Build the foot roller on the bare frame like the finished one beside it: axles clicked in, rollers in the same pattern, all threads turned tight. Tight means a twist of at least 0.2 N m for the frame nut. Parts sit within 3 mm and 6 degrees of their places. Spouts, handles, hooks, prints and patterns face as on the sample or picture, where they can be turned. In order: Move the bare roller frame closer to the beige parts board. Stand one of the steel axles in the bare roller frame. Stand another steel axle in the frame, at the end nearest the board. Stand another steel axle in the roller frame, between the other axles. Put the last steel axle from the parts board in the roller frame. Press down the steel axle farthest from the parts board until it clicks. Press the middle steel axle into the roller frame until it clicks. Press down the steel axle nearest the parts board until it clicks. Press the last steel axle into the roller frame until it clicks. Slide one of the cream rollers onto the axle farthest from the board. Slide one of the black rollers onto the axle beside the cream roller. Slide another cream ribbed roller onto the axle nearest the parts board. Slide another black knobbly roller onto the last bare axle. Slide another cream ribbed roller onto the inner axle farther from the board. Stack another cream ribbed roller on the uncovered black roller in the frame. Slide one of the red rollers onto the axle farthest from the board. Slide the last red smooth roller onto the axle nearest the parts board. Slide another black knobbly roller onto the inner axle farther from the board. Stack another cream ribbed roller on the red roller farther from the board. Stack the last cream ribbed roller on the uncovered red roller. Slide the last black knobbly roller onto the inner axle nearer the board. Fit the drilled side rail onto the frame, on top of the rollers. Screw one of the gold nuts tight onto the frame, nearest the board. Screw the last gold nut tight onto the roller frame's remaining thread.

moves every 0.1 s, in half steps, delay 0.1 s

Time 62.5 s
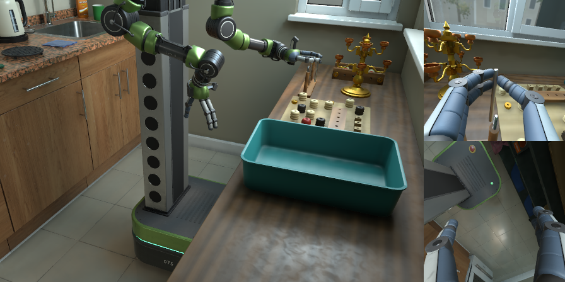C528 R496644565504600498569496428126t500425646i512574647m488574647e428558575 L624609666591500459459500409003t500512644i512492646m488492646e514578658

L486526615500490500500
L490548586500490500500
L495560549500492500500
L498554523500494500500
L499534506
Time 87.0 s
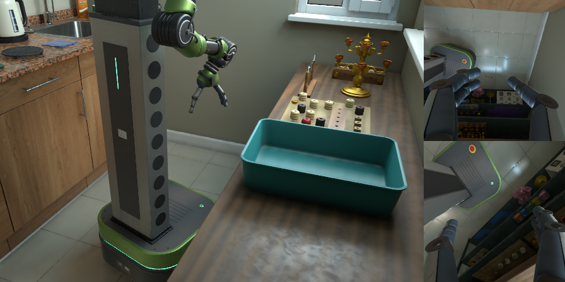C528 R504644600503600503587496549126t500425646i512574647m488574647e478558537 L429606747501600500537500593048t500533646i512468647m488468647e416578650

B497500513
hold
hold
hold
hold
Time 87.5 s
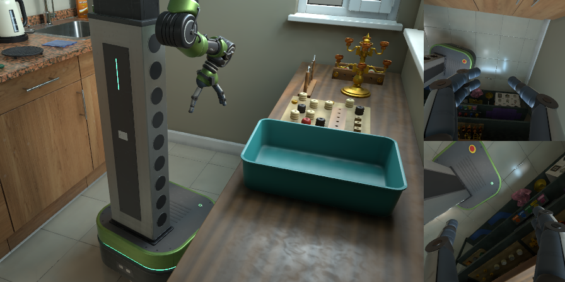C528 R503644601503600504585496553126t500425646i512574647m488574647e480558537 L422606745500600500533500595048t500533646i512468647m488468647e413578647

hold
hold
hold
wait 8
R505508511500504500500t500505500i500495500m500495500 L508502497501510504500t500495500i500505500m500506500
R510518525502508499500t500512500i500488500m500488500 L517506493502522511500t500488500i500512500m500512500
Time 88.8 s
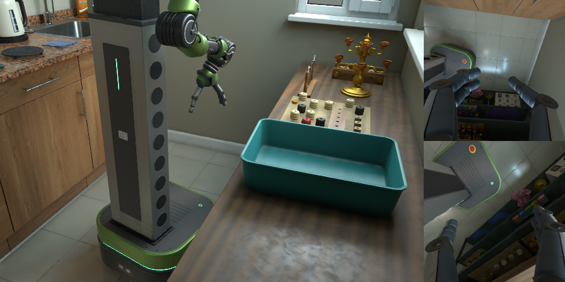C528 R503644601503600503585496553126t500425646i512574647m488574647e480558537 L422606745500600500533500595048t500533646i512468647m488468647e413578647

R516528542502512496500i500489500m500489500 L535512488505544518500t500496499i500503499m500503499
R520534552502514496500t500511499i500490499m500490499 L551518483508560526500t500498500i500502500m500503500
R526538560502518496500t500511499i500489499m500489499 L563522479510574529500t500499500i500501500m500501500
R525538563503520498500t500511500i500489500m500489500 L565526475512580533500t500494499i500505500m500506499
R525536565503520498500t500512500i500488500m500488500 L567526474514584532500t500497500i500503500m500503500
